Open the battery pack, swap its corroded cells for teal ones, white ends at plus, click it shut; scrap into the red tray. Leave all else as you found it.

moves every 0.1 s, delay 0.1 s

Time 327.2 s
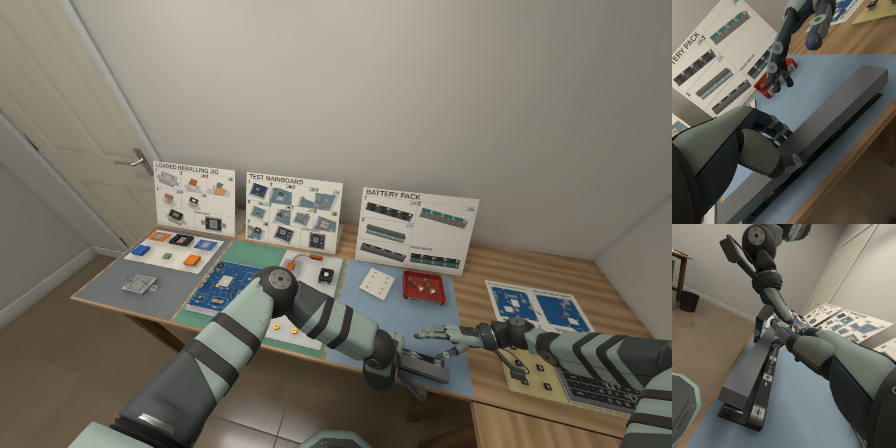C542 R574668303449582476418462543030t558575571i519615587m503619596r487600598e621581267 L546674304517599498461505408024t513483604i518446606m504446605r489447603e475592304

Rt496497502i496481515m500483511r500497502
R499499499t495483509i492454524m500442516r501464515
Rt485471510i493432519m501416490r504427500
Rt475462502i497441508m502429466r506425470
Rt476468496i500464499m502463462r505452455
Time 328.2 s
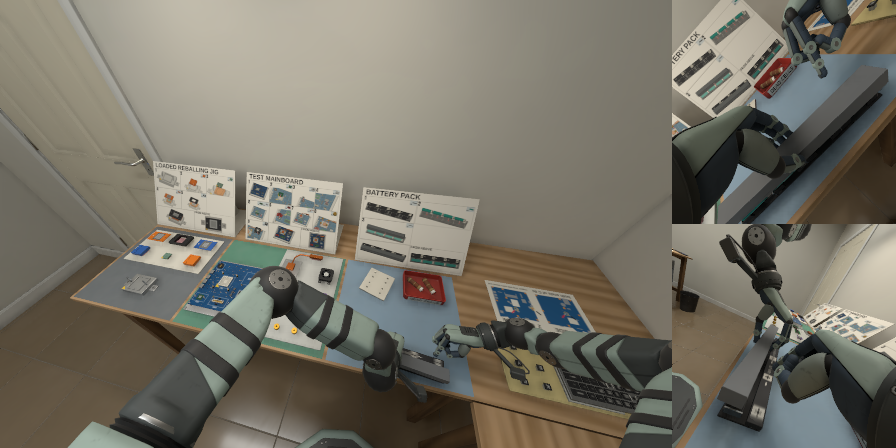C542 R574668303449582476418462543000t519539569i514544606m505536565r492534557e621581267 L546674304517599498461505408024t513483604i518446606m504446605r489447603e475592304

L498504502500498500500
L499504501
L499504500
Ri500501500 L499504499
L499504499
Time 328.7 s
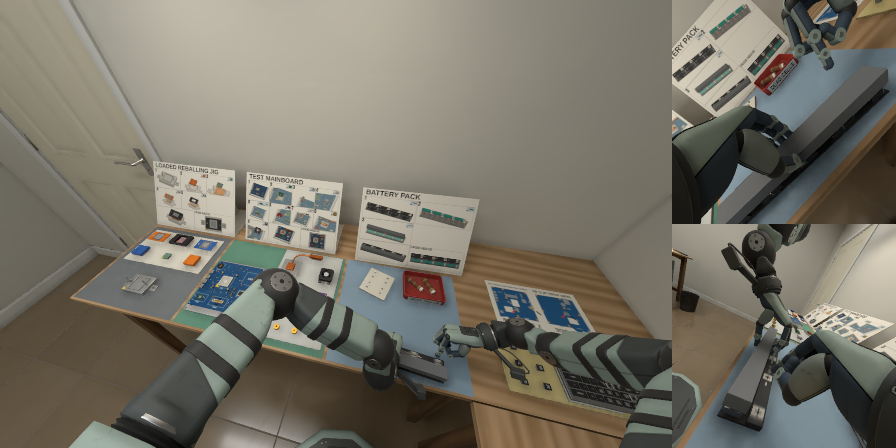C542 R574668303449582476418462543000t518537568i515540604m505537562r492534556e621581267 L546677305517599498463505407024t513483604i518446606m504446605r489447603e476593303

L499505499
L499506499
Ri500501501 L499506499
L499505499
hold
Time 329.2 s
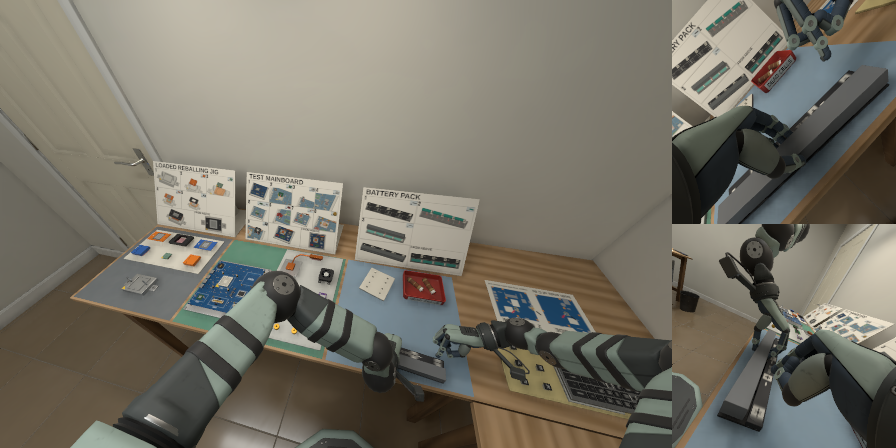C542 R574668303449582476418462543000t518537568i515539604m505537562r492534556e621581267 L546680305517599498463505407024t513483604i518446606m504446605r489447603e476595303

hold
hold
R493501498502502499500
R485503496505504498500
R477505494508506498500
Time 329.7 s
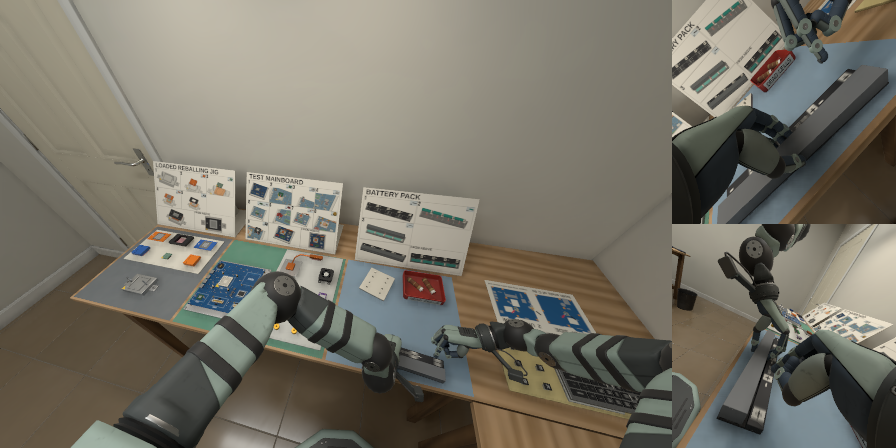C542 R572669303449583478419462544000t518537567i515540604m505537562r492534556e621581267 L546681305517599498463505407024t513483604i518446606m504446605r489447603e476595303

R472507493510507497500
R472509493510508497500
R475511494509507498500
R484513496505504499500
R494514498502502499500 L499500499
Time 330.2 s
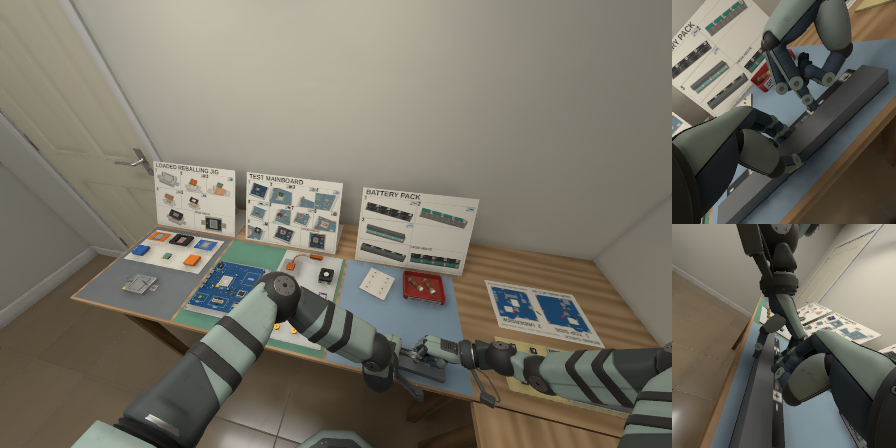C542 R559674301451587498423458547000t518537567i515540604m505537562r492534556e621582267 L546681305517599498463505407024t513483604i518446606m504446605r489447603e476595303

R498512500
R499510500
R499509499
R500511498
R500515498i499502501
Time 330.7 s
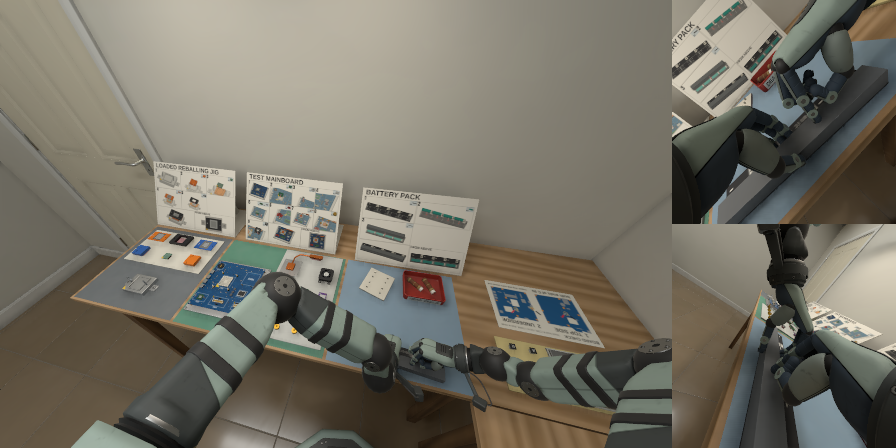C542 R558679302451587500424456547000t518537567i515538604m505537562r492534556e620587270 L546681306517599498463505407024t513482604i518445606m504446605r489447603e476595303

R500517498 L499500500500500500500
R501518498
R501516498i499504501
R501510498
R500501499
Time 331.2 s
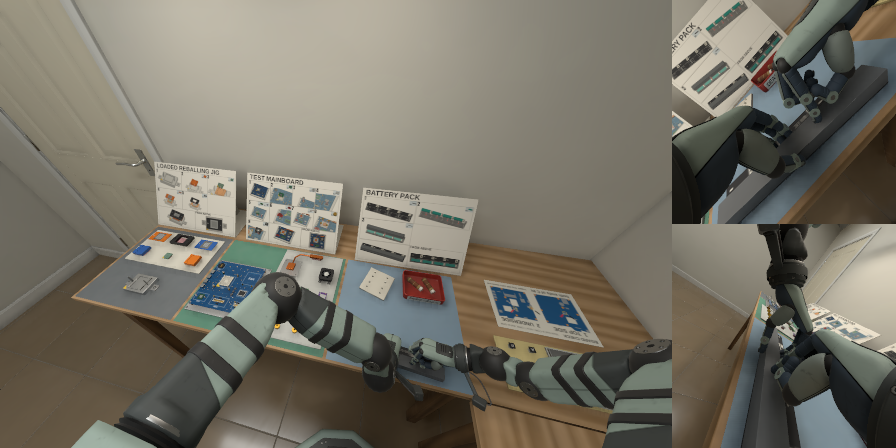C542 R558679303450587501424456547000t518537567i515539604m505537562r492534556e620589271 L546681306517599499463506407024t513482604i518445606m504446605r489447603e477595304

R503490500497499499500i499503501
R508481501496497500500i499503501e506483493
R517481503494494501500i499502501e505485494 L498497499
R525488504491492502500i500501500 L499495498
R526493505490491503500i500499500 L500493499
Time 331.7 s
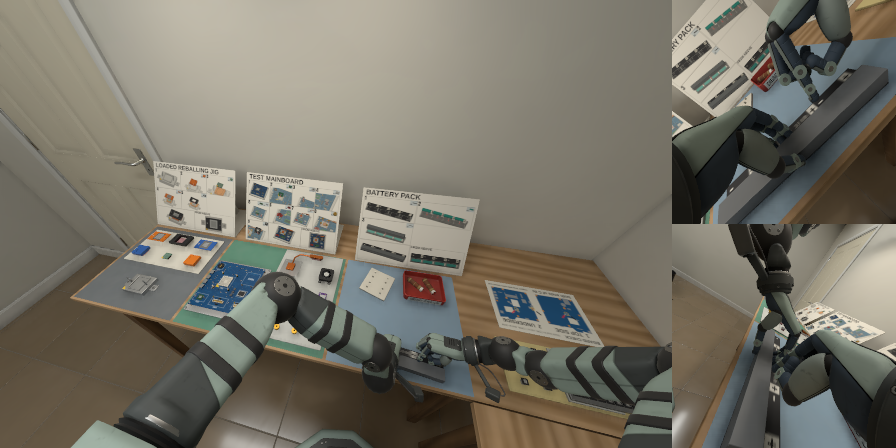C542 R564673302451586491421460546000t518537567i514541605m505537562r492534556e621582267 L546680305517599499463505407024t513482604i518445606m504446605r489447603e476595303

R521494505491492502500 L499493500
R515496503494495501500
R509497502496497501500
hold
hold
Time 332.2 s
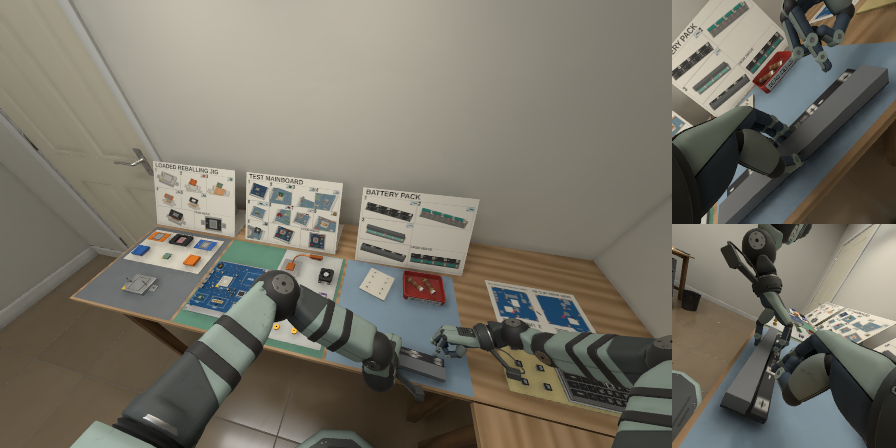C542 R573671304450583475417463542000t518537567i514540605m505537562r492534556e620583268 L546679305517599498463505407024t513482604i518445606m504446605r489447603e476594303

hold
R499499499
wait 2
L499500498
L499502499
L499504499
L499503499
